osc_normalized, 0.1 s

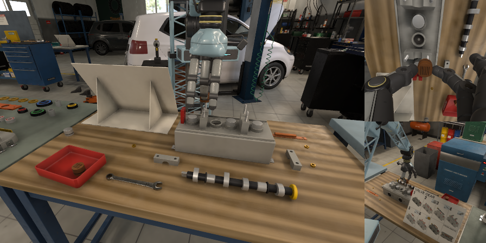R 707 -142 218, 0 0 -100, 91 -40 0, 26, tips 0 -27 175, 30 94 176, 0 23 177, -30 94 176. Base. Camera 1221 -312 394, -87 16 -47, 18 98 0

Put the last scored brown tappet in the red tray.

[0.009, -0.135, -0.038, 0.000, 0.000, -0.007, 0.85, 0.000, 0.000, 0.000, 0.000, 0.000, 0.000, 0.000, 0.000, 0.000, 0.000, 0.000, 0.000, 0.000, 0.000, 0.000]
